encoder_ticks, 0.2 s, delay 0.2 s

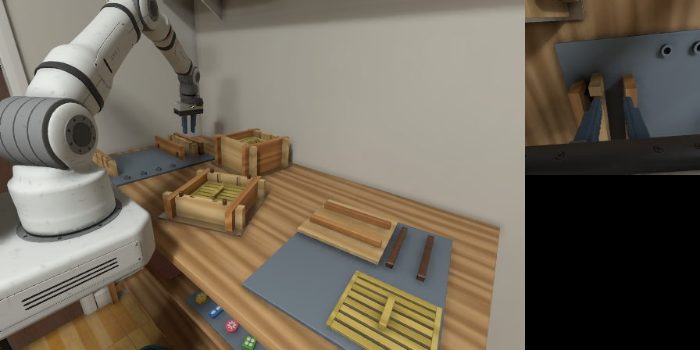R joints -37 49 73 9 52 -57, 588 430 139, 0 15 -99, -100 2 0, 27. Torso joints 546. Base. Camera -15 -554 413, 68 62 -39, 68 -73 2
1629,2610,2882,2148,2644,1401,27,546,0,0,2048

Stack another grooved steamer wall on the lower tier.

1592,2769,2578,2131,2778,1471,27,546,0,0,2048
